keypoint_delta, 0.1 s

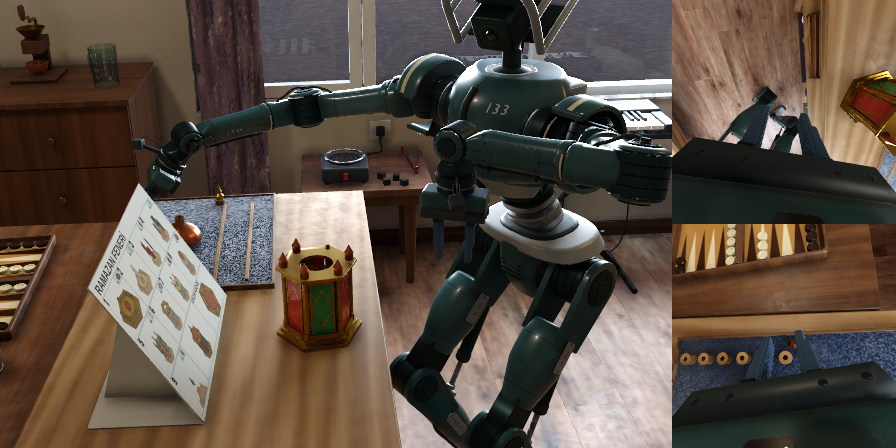R -489 790 1811, -61 78 -14, -22 0 97, 30. L 187 683 1331, 0 100 0, -94 0 33, 40. Base. Camera 880, -1 42 91, 100 3 0

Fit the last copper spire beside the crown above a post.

R494519504496499502497499502 L500500500 B500500500
